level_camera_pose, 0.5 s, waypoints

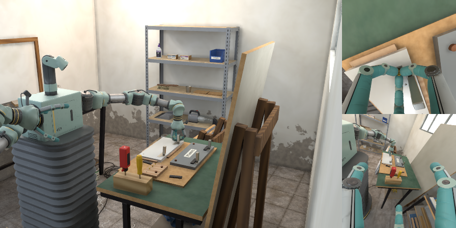R -454 397 1214, 61 29 74, 73 17 -67, 142, tips 0 -82 147, 71 41 147, -71 41 147. L 53 818 2058, 0 100 0, 96 0 -29, 6, tips 0 11 132, 10 -5 132, -10 -6 132. Base. Camera 859, 0 29 96, 100 -1 0
R387599553561529574573517433142t500500500i500500500m500500500 L513705765500600500596500471006t500500500i500500500m500500500 B500500500

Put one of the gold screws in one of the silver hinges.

L513705765500600500596500471004i499500500m501501500
